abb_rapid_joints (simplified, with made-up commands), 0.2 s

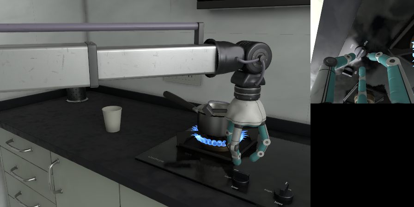R joints -39 227 227 0 -90 -35, 745 564 79, 0 0 -100, 28 96 0, 38, tips 0 -27 147, 23 14 146, -23 14 147. Torso joints 695. Camera 789 -128 400, -36 89 -27, 93 37 -1
MoveAbsJ [-39.0,227.3,227.3,0.1,-90.0,-34.6], v10, fine, tool0;
g_MoveTo 38.1;
Set_thumb [0.0,-27.0,146.8];
Set_index [23.4,13.6,146.5];
Set_middle [-23.4,13.6,146.5];
Set_torso [695.1];

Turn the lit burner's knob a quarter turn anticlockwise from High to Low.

g_MoveTo 38.0;
Set_thumb [0.0,-27.2,146.8];
Set_index [23.3,13.7,147.1];
Set_middle [-23.2,13.7,147.1];
Set_torso [693.5];
